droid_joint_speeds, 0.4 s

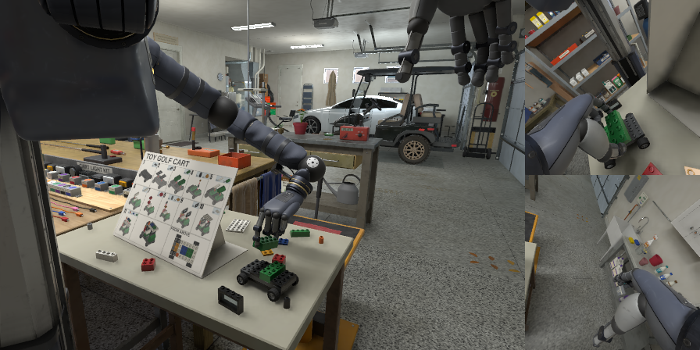R joints -2 116 13 130 87 -55 53, 443 -316 486, 0 0 -100, 100 0 0, 96, tips 15 -12 123, 21 106 124, 4 106 125, -13 107 122, -28 104 102. L joints 59 16 -95 63 114 -85 -113, 383 52 103, -22 -1 -97, 89 41 -21, 37, tips 15 -12 124, 15 -83 125, 7 -45 63, -10 -43 56, -22 -42 51. Torso joints 925. Base. Camera 83 -595 458, 39 89 -25, 92 -40 1

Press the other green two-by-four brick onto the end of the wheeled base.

[-0.01, 0.00, 0.00, -0.01, 0.00, 0.00, -0.01, 0.00, 0.000, 0.000, 0.000, 0.000, 0.000, 0.000, 0.000, 0.000, 0.000, 0.000, 0.000, 0.000, 0.000, 0.000, 0.000, -0.09, 0.24, -0.16, 0.61, -0.53, 0.60, 0.37, 0.77, 0.000, 0.000, 0.000, 0.000, 0.000, 0.000, 0.000, 0.000, 0.000, 0.000, 0.000, 0.000, 0.000, 0.000, 0.000, 0.000, 0.000, 0.000, 0.000]
